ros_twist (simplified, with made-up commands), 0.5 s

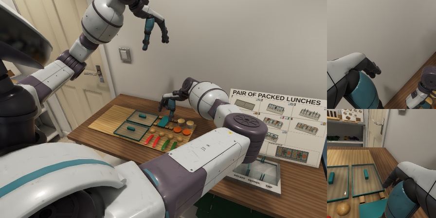R 722 210 83, -34 13 -93, 30 95 2, 64, tips 22 1 153, 21 116 155, 8 54 93. L 720 240 488, 0 0 -100, -100 0 0, 119, tips 22 14 152, 30 -130 154, 6 -130 154. Base. Camera 88 -388 716, 59 57 -57, 66 -75 -6

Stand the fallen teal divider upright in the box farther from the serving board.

right_twist: {linear: {x: -0.001, y: -0.014, z: -0.005}, angular: {x: 0.23, y: 0.34, z: -0.99}}
right_gripper: {position: 0.075}
right_thumb: {thumb_x: 0.000, thumb_y: -0.011, thumb_z: 0.000}
right_index: {index_x: 0.000, index_y: 0.010, index_z: -0.002}
right_middle: {middle_x: 0.000, middle_y: 0.000, middle_z: 0.000}
left_twist: {linear: {x: 0.000, y: 0.000, z: 0.000}, angular: {x: 0.00, y: 0.00, z: 0.00}}
left_gripper: {position: 0.119}
left_thumb: {thumb_x: 0.000, thumb_y: 0.000, thumb_z: 0.000}
left_index: {index_x: 0.000, index_y: 0.000, index_z: 0.000}
left_middle: {middle_x: 0.000, middle_y: 0.000, middle_z: 0.000}
cmd_vel: {linear: {x: 0.000, y: 0.000}, angular: {z: 0.000}}
